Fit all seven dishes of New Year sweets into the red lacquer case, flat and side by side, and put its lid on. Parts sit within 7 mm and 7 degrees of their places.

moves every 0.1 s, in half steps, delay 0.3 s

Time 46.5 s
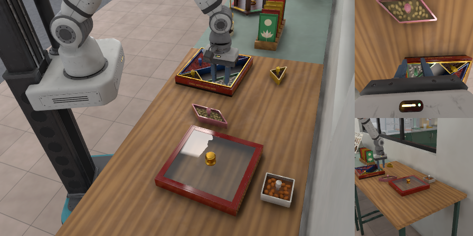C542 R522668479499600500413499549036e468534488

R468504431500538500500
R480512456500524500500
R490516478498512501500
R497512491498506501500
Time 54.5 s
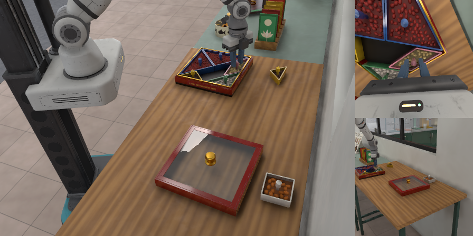C542 R543674519500600500585500553025e480547508

R561492482500478500500
R585500475500468500500
R600500472500462500500
R610500470500460500500
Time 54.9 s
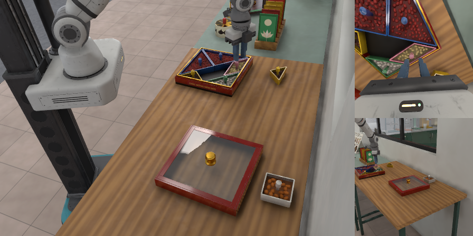C542 R546667518500600500582500557028e479546507

R602500471499462498500
R585502475499468498500
R560506482501478497500
R536514489501486497500
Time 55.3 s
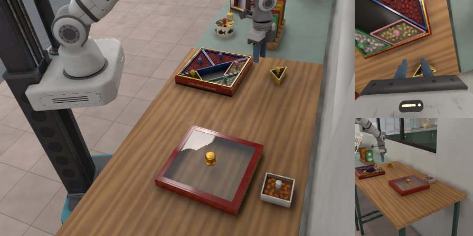C542 R563667513499600500568500573036e488559504

R519516495
R508510499
R502504499500500500500
hold
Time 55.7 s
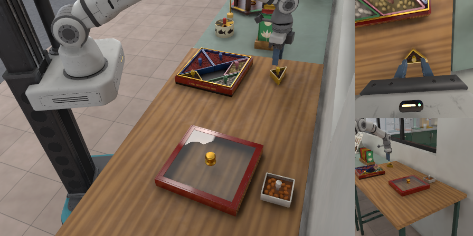C542 R580669508500600501551499586036e495572502

hold
hold
hold
hold
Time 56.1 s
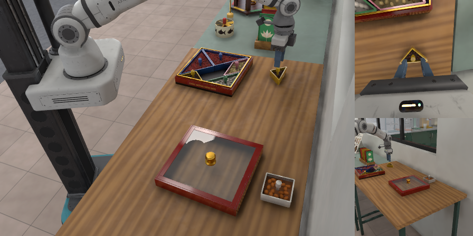C542 R581670508500600501550499586036e496574502

R497508499
R497518499
R499528496
R499532498500500500490
R499528498
R500520500500500500464
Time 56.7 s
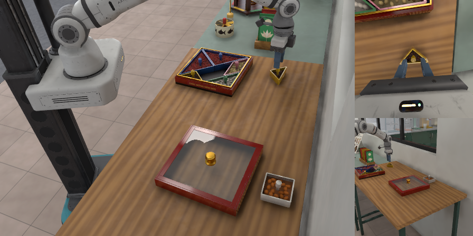C542 R580672508500600501550499586036e496575502

R500510500
hold
hold
hold
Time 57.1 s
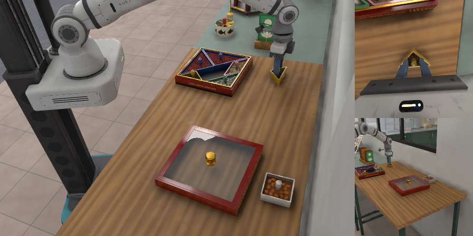C542 R580678508500600501550500586026e497578501

hold
R500496500
R498488501
R492472501
R476442505
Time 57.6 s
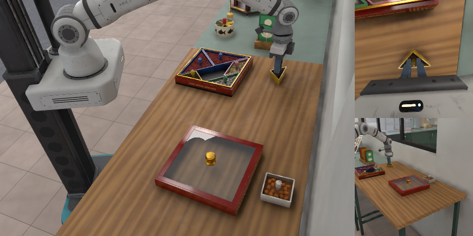C542 R580678508500600501550499586014e497578502

R459416509
R431414515500498500500
R405434520
R386462525
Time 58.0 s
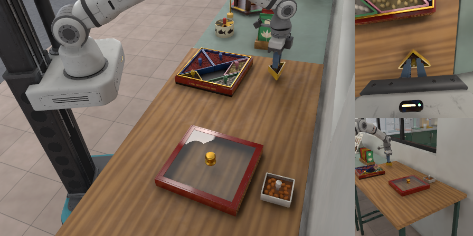C542 R579673508500600501550499586014e495572502

R376484527499498503500
R374498527
R377500526501498502500
R393500522500498500500
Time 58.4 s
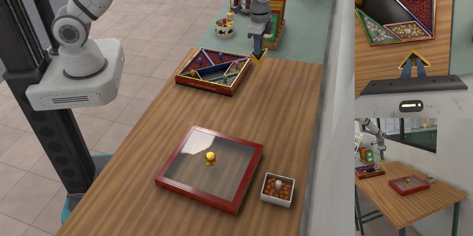C542 R557658513501600501549499587014e482550503

R413500517500498500500
R443504513
R467512508
R484526504
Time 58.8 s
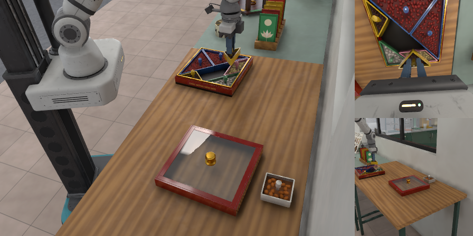C542 R534658517501600500548500588014e469535506

R496536501
R500530500
R502518499
hold
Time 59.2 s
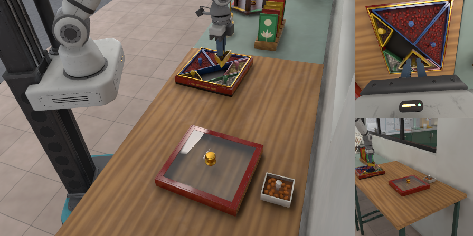C542 R527662519500600500548500588014e466533507

hold
hold
hold
hold
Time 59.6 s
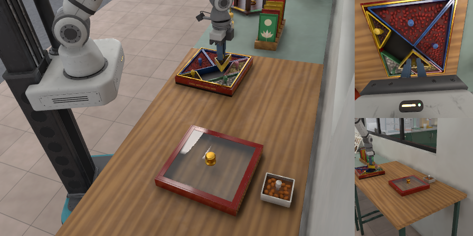C542 R527666519500600500548500588014e469535508

R498500501
R498502501501500502500
R497506499
R499508498
R500510500
R500510500
R500510500
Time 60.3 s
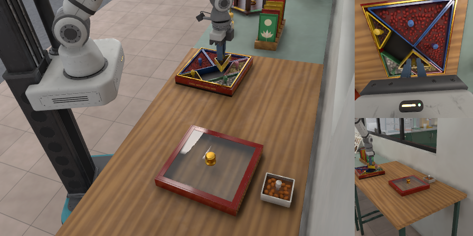C542 R527666519499600501548500588014e469536508

R500510500
R500510500
R501510502
R501510502
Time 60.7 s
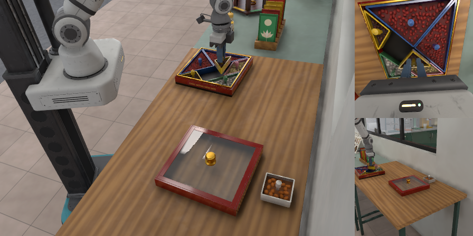C542 R527668519499600501548500588014e470537508

R501508502
R503508501
R503510501
R503512503
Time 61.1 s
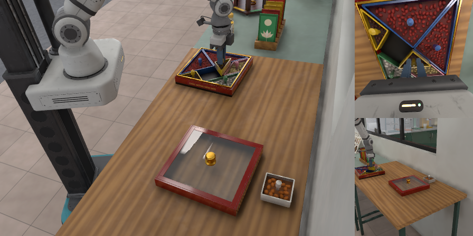C542 R527671519499600501548500588014e472538508

R503510503
R501508502
R500508500
R500508500
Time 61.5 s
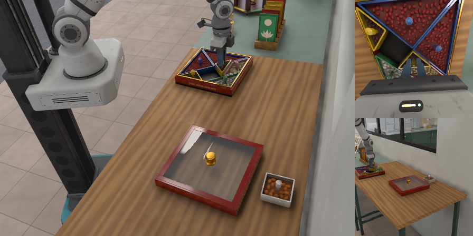C542 R528673519499600501548500588014e473540509

R500508500
hold
hold
hold
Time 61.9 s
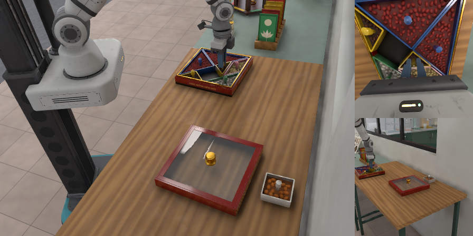C542 R528675520499600501548500588014e474541509

R500502500
hold
R500504500
hold
hold
R500500500
hold
hold
hold
R500500500500500500511
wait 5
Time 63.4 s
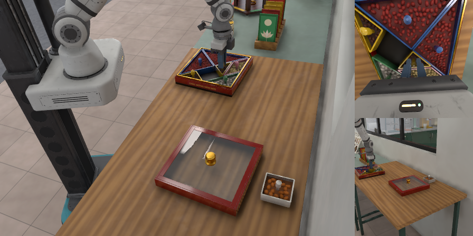C542 R528676520500600501548500588014e475541509

hold
hold
R500496500
R500490500
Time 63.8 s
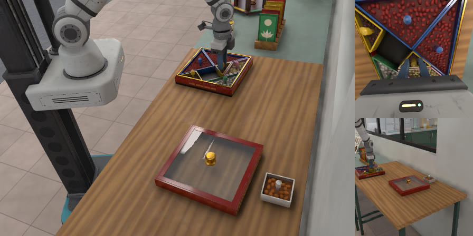C542 R528676520499600501548500588025e475541509

R499478498
R499460496
R501454487500498500511
R504468471
R509486448
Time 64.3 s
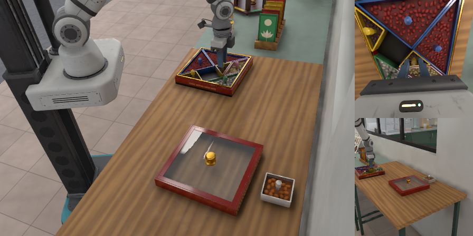C542 R528673519499600500548500588025e474540509

R512496423
R515500401499500498500
R517500383
R518500376
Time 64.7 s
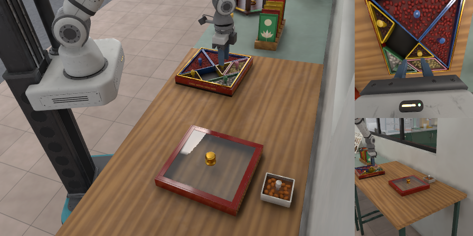C542 R529667514499600501547500588036e471537505

R519500372499500498500
R519502372
R519500372497500497500
R519500372
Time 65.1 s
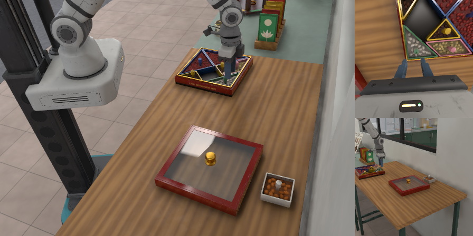C542 R533667488500600501547499588036e472537493

R519500372
R519500372497500499500
R520500373
R520498373
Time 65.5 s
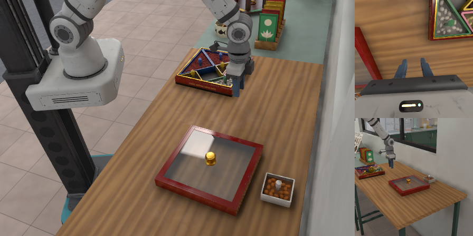C542 R537667464502600500547499588036e473541479

R519500372499498498500
R519502372499498496500
R520500373497500497500
R520498373
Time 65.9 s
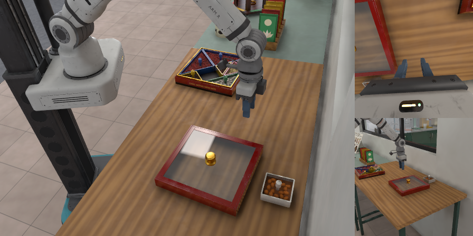C542 R541667435502600500547499588036e475547465

R519500372497500499500
R518502374
R517500379
R517500389497500497500
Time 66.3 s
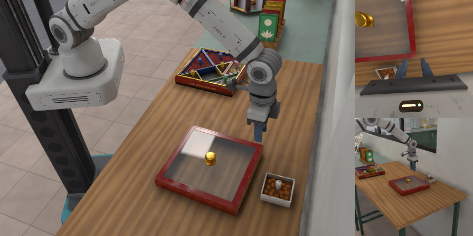C542 R546667408504600499546499589036e476557451

R514502405
R511504430
R508512457
R504516477
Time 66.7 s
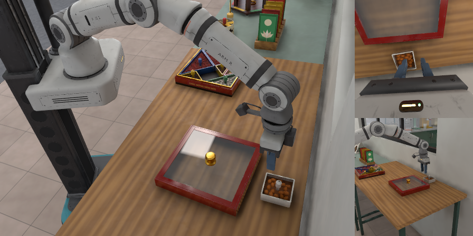C542 R549668384505600498546500589036e477574439

R503512490
R501506497
hold
R500500500
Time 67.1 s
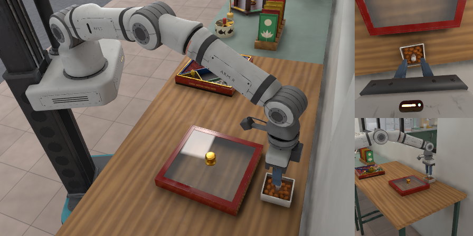C542 R551670375505600498546500589036e478586433

hold
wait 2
R500506500
R502516499
R502526499
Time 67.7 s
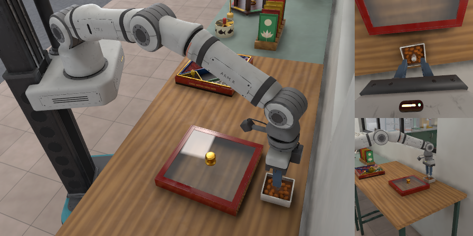C542 R551671375505600497546500589036e478587433

R500532500500498500490
R498528501
R498518501500500500464
R500508500
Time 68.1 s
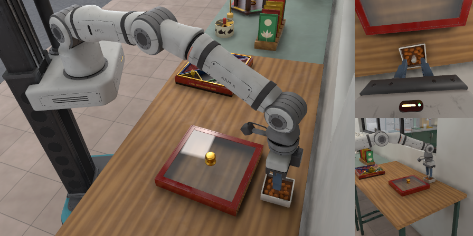C542 R551674375505600497546500589036e478589433

R500504500
hold
R500500500
R500490504
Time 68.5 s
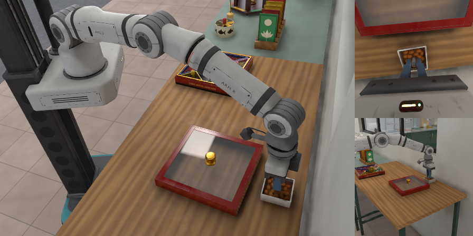C542 R551678375505600497546500589015e479592433

R497474510500498500500
R493440526500496500500
R488414547500494500500
R480414578500490500500
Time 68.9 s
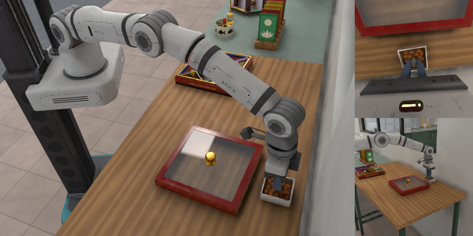C542 R551677376505600497546500589014e479591433

R473436600500486500500
R468464616502482499500
R465484626502482499500
R465498630501482502500
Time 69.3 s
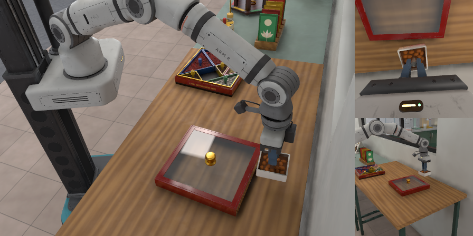C542 R548662388506600497540500592014e476571439

R465500630501482502500
R465500630501480502500
R464498628502480499500
R464498628502482499500
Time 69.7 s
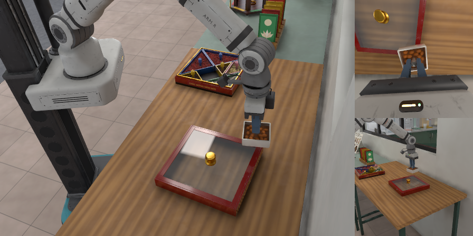C542 R541659413506600498528500596014e471550452

R467498629501482502500
R467498629501482502500
R467498629500480500500
R464498628502482499500
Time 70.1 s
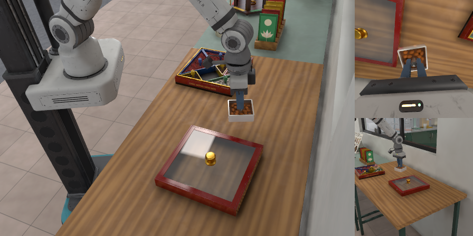C542 R533659440506600499515500599014e467538466

R465498630503482501500
R467498629501482502500
R467500629500480500500
R466500628502480499500
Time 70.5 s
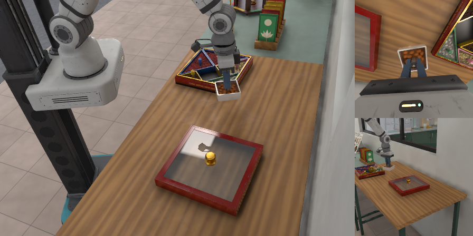C542 R526659467506600500501500600014e463531479

R468498621502482499500
R472498604501486502500
R479498587500488500500
R485502559502492499500
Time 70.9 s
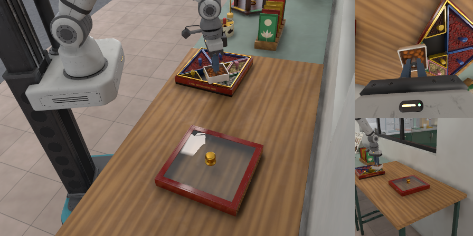C542 R519659493506600501487500599014e459526492

R491510533502496499500
R499524513
R501534504
R501528502
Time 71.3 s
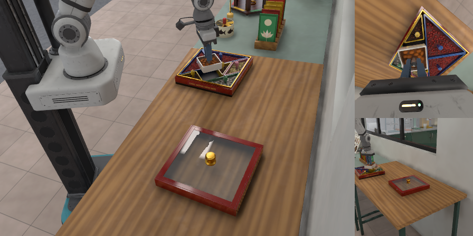C542 R514659509506600501480500598014e456525501

R500516500500498500500
hold
hold
R500500500
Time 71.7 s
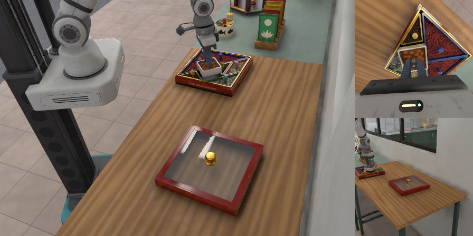C542 R514665510506600502480500598014e460528503

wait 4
R502502499
R503504501
R500508500
R500508500
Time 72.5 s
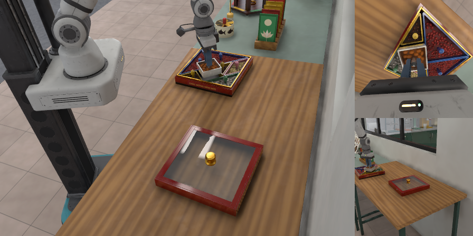C542 R514666510506600502479500598014e461528503

R500510500
R500510500
R500510500
R500508500
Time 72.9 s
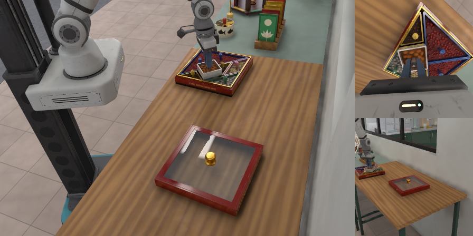C542 R514667510506600502479500598014e462529503

R500510500
R498510501
R497510499
R499508498
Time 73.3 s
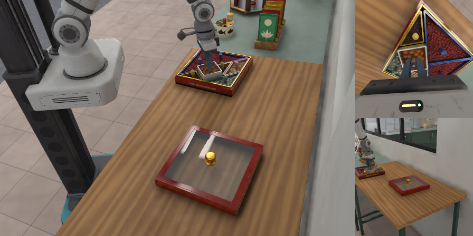C542 R515670510506600502479500598014e464531503

R499510498
R500510500
R500510500
R500510500
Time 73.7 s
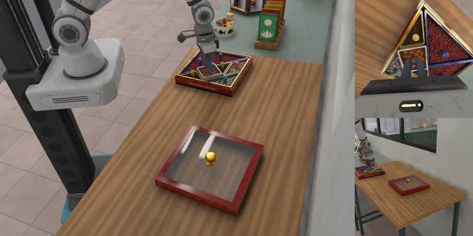C542 R514672510506600502479500598014e466532503

R500510500
R500508500
R500506500
hold
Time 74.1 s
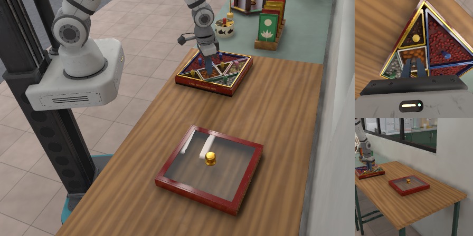C542 R514674510506600502479500598014e467533504

hold
R500500500
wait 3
R500500500500500500511
hold
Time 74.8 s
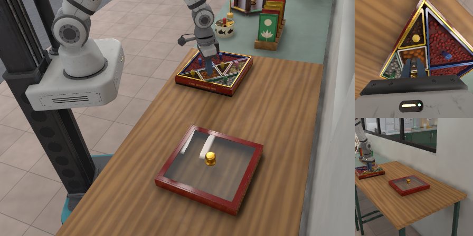C542 R514675510506600501479500598014e468534504

hold
hold
R500496500
R498490501
R497478499
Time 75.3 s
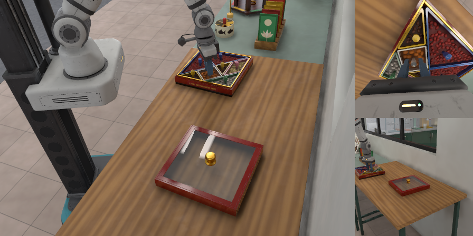C542 R515675510506600501479500598025e468534504

R497458492
R499448481501502502525
R497462463
R496484437499502503500
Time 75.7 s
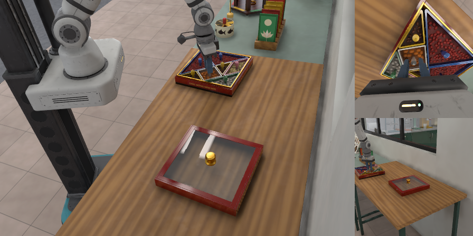C542 R514672510506600501479500598025e466533503

R495496410499504503500
R493498389
R490500376500504500500
R491500371499504503500
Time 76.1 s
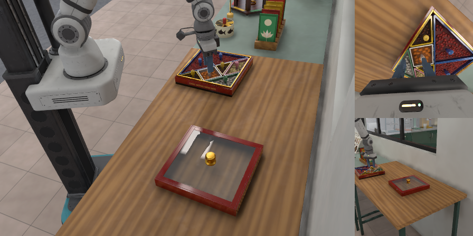C542 R514666501505600501480500598047e461528499

R492500369499506503500
R492500369499506503500
R490502367
R491502367496504501500
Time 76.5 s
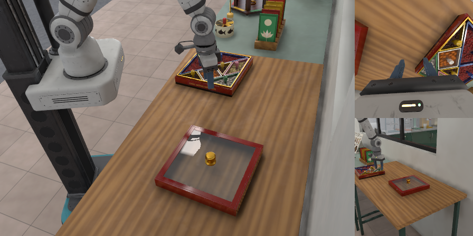C542 R512665475504600502483499599050e461528485

R492500369497506503500
R492500369499506503500
R491500367499504503500
R492500369498504501500
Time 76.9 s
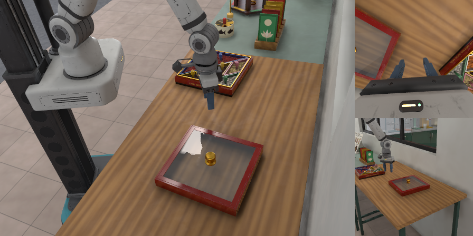C542 R511666448503600501487499599050e460531471

R492500373498504501500
R493500383499504503500
R493502400499504503500
R495504423498504501500
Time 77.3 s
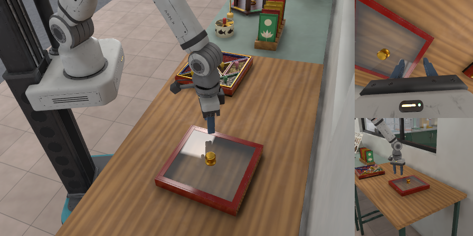C542 R509666421502600501490499599050e459536457

R497512452
R499516475
R500512489498500501500
R500506496
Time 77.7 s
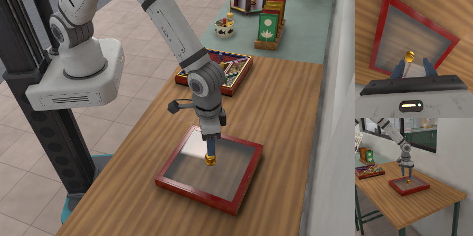C542 R508666401500600501493499600050e458542446

hold
hold
hold
hold
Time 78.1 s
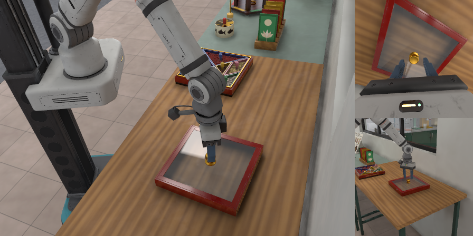C542 R508669399500600500493500600050e459544443

hold
R499508503
R499516503
R501526502
R500530500500500500490
R500528500
